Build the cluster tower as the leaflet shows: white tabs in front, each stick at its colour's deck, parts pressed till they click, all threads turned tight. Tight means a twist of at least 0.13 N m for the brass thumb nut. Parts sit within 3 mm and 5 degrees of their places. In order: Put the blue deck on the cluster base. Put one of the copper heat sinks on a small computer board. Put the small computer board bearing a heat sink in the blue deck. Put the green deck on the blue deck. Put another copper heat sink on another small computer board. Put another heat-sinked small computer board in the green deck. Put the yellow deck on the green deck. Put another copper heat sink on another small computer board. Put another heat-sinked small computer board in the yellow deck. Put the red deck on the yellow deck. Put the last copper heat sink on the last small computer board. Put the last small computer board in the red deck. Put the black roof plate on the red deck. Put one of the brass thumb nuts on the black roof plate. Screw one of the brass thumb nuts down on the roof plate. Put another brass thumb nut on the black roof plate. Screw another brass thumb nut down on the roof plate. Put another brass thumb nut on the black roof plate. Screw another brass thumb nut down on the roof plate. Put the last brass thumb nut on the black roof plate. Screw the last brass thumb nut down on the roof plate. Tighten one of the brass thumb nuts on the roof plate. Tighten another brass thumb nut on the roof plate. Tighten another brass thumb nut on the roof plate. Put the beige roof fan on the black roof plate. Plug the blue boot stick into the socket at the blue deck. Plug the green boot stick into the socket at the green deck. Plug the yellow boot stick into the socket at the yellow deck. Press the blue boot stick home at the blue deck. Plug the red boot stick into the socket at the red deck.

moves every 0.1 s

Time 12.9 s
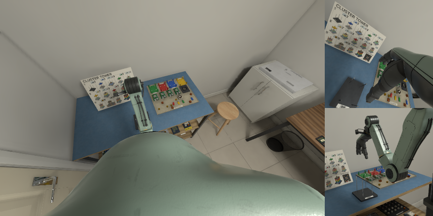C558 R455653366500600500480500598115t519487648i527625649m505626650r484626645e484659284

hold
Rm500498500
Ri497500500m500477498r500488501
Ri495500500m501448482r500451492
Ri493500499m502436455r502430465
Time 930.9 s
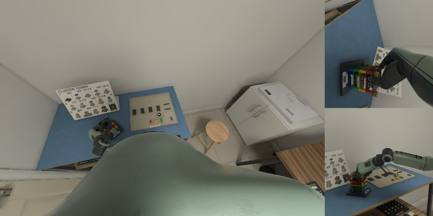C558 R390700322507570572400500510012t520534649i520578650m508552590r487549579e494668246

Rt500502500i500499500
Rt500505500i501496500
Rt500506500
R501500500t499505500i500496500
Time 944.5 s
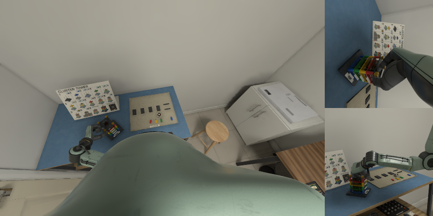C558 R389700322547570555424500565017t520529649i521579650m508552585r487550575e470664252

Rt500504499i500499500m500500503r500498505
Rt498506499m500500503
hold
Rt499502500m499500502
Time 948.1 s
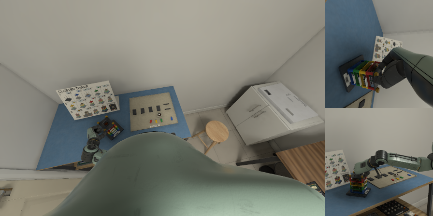C558 R390700322529569566408499540003t518539648i522569649m508552582r487548573e485667249

R499501503499517500500t506528489i505474488m500500496r500501497
R499500502499516500500m500500496r500501497
R499500502500515500500m500501497r500501497
R499500501500514499500i505474489
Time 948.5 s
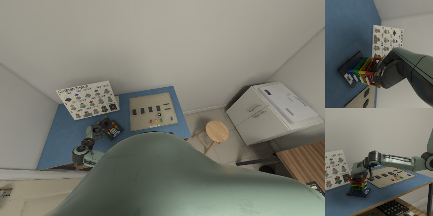C558 R389700322543570557421499561003t518539648i522569649m508553577r487550569e475665251

R499500500500509499500
Rt506528489m500501499r500502499
R501500500
Rt506526491i504477491m500501499
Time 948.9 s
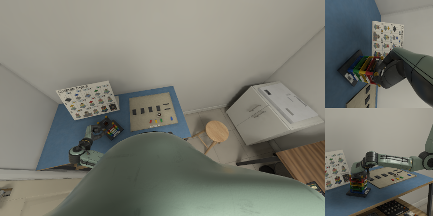C558 R389700322546569555424500565003t518540648i522569649m508554576r487552568e471664252

Rt504519493i503482493
Rt501507498i501494498
Rt500499500i500500499m500499501r500499500
Ri500501500
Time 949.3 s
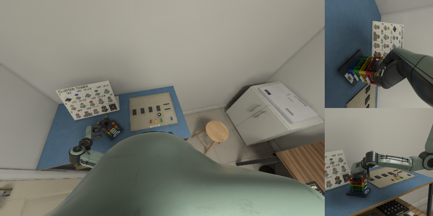C558 R389700322546569555424500565006t518538648i521571649m508554576r487552568e471664252

hold
Rt501499500i500501500
Rt501497500i500502500
Rt500496500i499503500
hold
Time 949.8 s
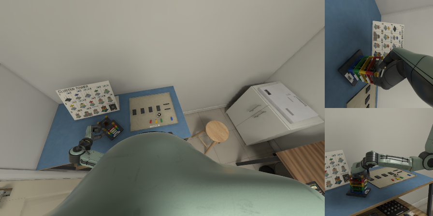C558 R389700322547569555424500565010t518534648i521574650m508553577r487551568e471664252

Rt500499500
Ri500501500m500500502r500499504
hold
Rm500500502
Rm500500502
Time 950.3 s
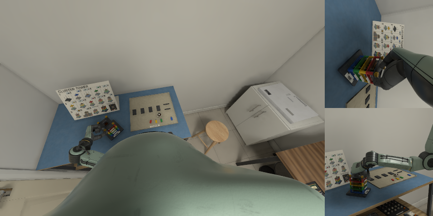C558 R389700322547569555424500565012t518534648i521576650m508553579r487550571e471664252

hold
R500500500500499500500
R501500499500493500500m500500501
R502500499500487500500m500500503r500499502
R503500499500484500500
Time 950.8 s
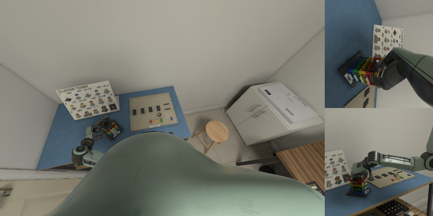C558 R390700322541569559418500557012t518534648i521576650m509553581r487550572e476665251

R503500499500484500500
R503500499500484500500t501500500i500501500m500499502r500500502
R502500499500483500500m500500502r500500503
R502500499500483501500m499500503r500499503
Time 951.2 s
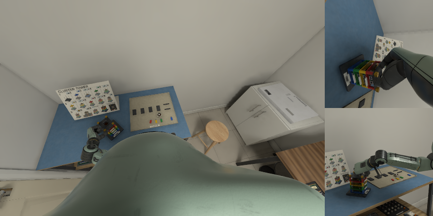C558 R390700322525569568406501534012t519534648i521577650m509552584r487549575e486667249

R503500499500484501500r500499503
R503500500500484500500m500500503r500499503
R503500500500486500500i499501500m500500503
R502500500500492500500
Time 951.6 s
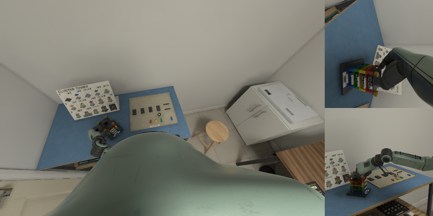C558 R390700322508569571401500511012t519534648i521577650m508552587r487548579e494668246

Rm500500502r500500501
hold
Rt500501500
Rt500504500i500496500
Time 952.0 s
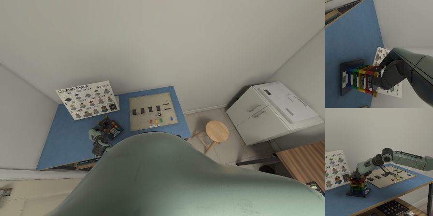C558 R390700322507569572400500509012t519534648i520578650m508552589r487548580e494668246

hold
Rt500504500i500496500
Rt500503500i500496500
Rt500503500i500496500
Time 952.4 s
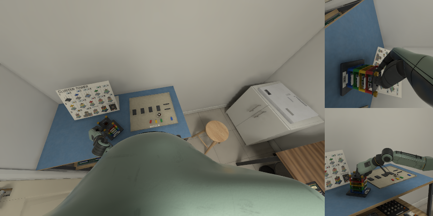C558 R390700322507569572400500509006t519538648i521574650m508552589r487548580e494668246

Rt500498500i500496500
Rt501504499i501496499
Rt502516495i503485495m500500497r500501497
Rt503527490i505476489m500500496r500500496
R500501500500501500500t503529489i505473488
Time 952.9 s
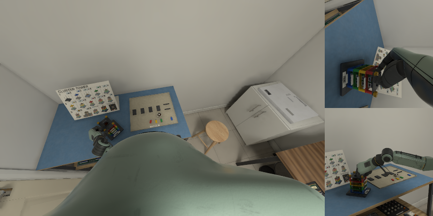C558 R390699322507569572400500509003t520540648i523571650m508553587r487549577e494668246

R499501500500506500500t503529489m500500496r500500497
R498501500500512500500m500500496r500500497
R497500501500516500500m500500496r500500497
R497500501500517500500m500500496r500501497
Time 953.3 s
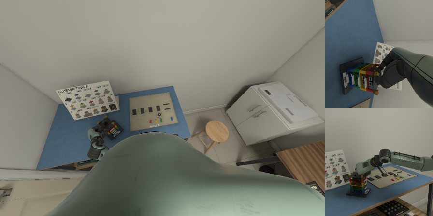C558 R390700322517569570403499525002t518540648i521570649m508553582r487548573e490667248

R498500501500516500500m500500496r500501497
R498500501500516499500
R498500502499517499500t507530488m500501497r500501497
R498500502499517499500
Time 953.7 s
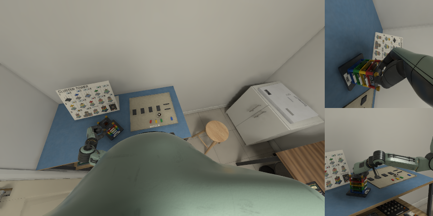C558 R389700322534570563412499548003t516539648i522569649m508553578r487550570e480666250

R499500502500516499500
R499500501500514500500t508531488i504476490r500502499
R499500500500509500500
hold
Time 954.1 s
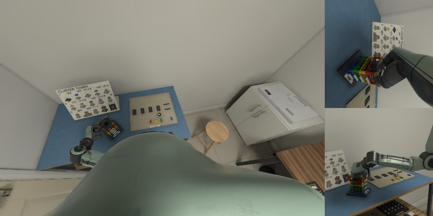C558 R389700322546570555423499564003t517539648i522569649m508554576r487552568e471664251

hold
hold
Rt503516495i501487495
Rt500499500i500499500
Ri500501500
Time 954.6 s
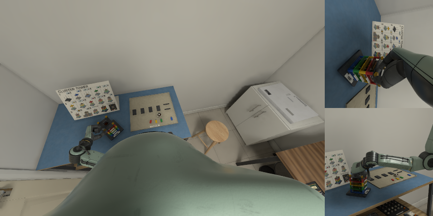C558 R389700322546570555424499564005t517538649i522570649m508554576r487552568e471664252

hold
Rt501500500i500501500
Rt500499500
Rt500496500i500504500
hold
Ri500504500
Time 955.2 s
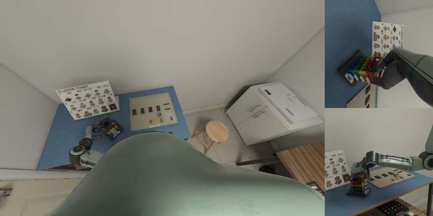C558 R389700322546570555424500564010t517534649i522574649m508554576r487552568e471664252

hold
hold
hold
R501500500500494500500
R502500499500487499500
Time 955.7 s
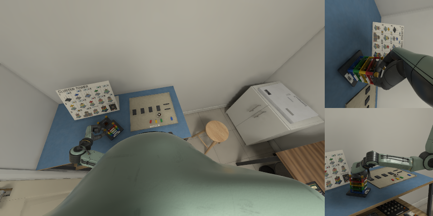C558 R389700322544570557421500562012t517534649i522576649m508554576r487552568e473664251

R503501499500484499500
R503501499500484500500i501500500
R503501499499484500500
R503501499499484500500
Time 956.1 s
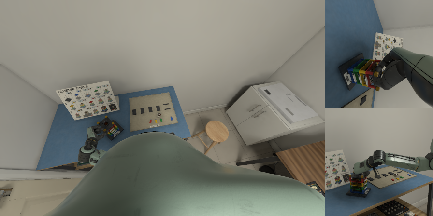C558 R389700322530570565409501541012t517534649i522576649m508554576r487552568e482667249

R502501499500485500500i500499500
R502501500500486500500
R502501500500491500500
Rm500500501r500500501
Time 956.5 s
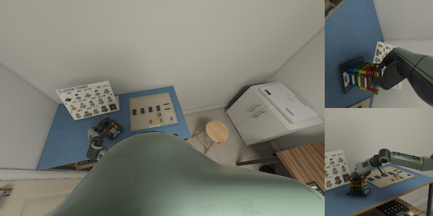C558 R390700322517569570403501523012t517534649i522576649m508554576r487552568e490667248

Ri500499500
Rt502502500i499501501m500499513r500496512
Rt502506500i499498501
hold
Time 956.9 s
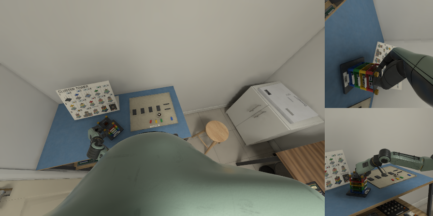C558 R390700322517569570403500523009t519536649i521576650m508552587r487548578e490667248

Rt501505500i500495500
Rt500499500i500493500
Ri500492500
Ri501491499
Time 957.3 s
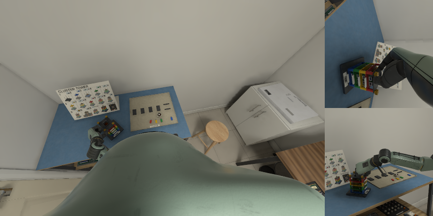C558 R390700322516569570403500523006t519537649i521572651m508553589r487548580e490667248

Rt501507498i502492497
Rt502519495i503481493m500500497r500501497
Rt503528490i505472487m500499496r500500496
R501501500500501500500t503530489i506469486
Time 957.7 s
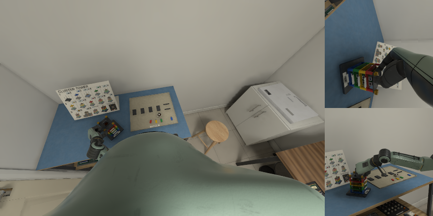C558 R390699322516569570403500523002t520540648i522570651m508552586r487548577e490667248

R500501500500507500500m500500496r500500497
R499502500499513499500m500500496r500500497
R498501501499515499500t504529489m500500496r500500497
R499501501500516499500m500500496r500501497
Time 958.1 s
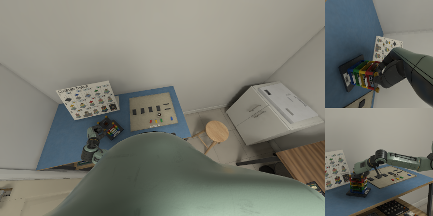C558 R390700322529570566408500540003t518539649i521569650m508552581r487548573e485667249

R499501502500517500500m500500496r500501497
R499501501500517500500
R499501500500516499500t506531488m500501497r500501497
R498501500500514499500
